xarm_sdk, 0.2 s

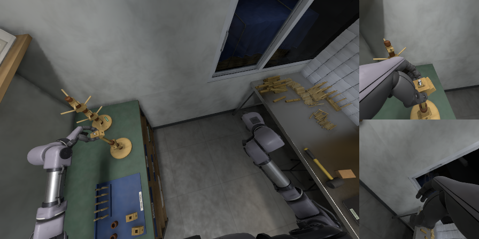R 418 -435 370, 19 -39 -90, 98 6 18, 43, tips 15 18 124, 23 76 125, 5 76 125, -11 40 66, -27 38 59. L 539 404 338, 11 -47 -88, -97 -23 0, 29, tips 15 -24 124, 22 -68 126, 5 -68 125, -12 -43 55, -28 -41 51. Base. Camera 221 -13 985, 43 -9 -90, -21 -98 0
right.set_servo_cartesian([418.3, -434.6, 370.1, 169.0, 23.1, 89.3])
right.set_gripper_position(383)
right.move_thumb(15.0, 17.6, 124.1)
right.move_index(23.1, 76.2, 125.2)
right.move_middle(5.0, 75.5, 125.1)
right.move_ring(-11.3, 39.7, 65.6)
right.move_little(-27.1, 37.9, 59.2)
left.set_servo_cartesian([538.6, 403.7, 337.7, 179.8, -29.0, -76.7])
left.set_gripper_position(256)
left.move_thumb(15.3, -24.1, 124.1)
left.move_index(22.4, -68.1, 125.5)
left.move_middle(5.0, -67.9, 125.0)
left.move_ring(-11.8, -42.6, 55.3)
left.move_little(-27.8, -40.6, 50.6)
base.move(0.0, 0.0, 0.0)

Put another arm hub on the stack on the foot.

right.set_servo_cartesian([418.3, -434.8, 370.2, 169.0, 23.0, 89.3])
right.move_thumb(14.9, 17.7, 124.1)
right.move_index(23.4, 75.8, 124.9)
right.move_ring(-11.5, 40.5, 64.9)
right.move_little(-27.4, 37.8, 59.3)
left.set_servo_cartesian([537.7, 403.9, 282.7, 179.8, -28.8, -76.4])
left.set_gripper_position(126)
left.move_thumb(16.8, -41.3, 120.0)
left.move_index(21.4, -59.0, 123.4)
left.move_middle(5.0, -59.9, 122.3)
left.move_ring(-11.6, -42.6, 55.2)
left.move_little(-27.5, -39.9, 51.4)
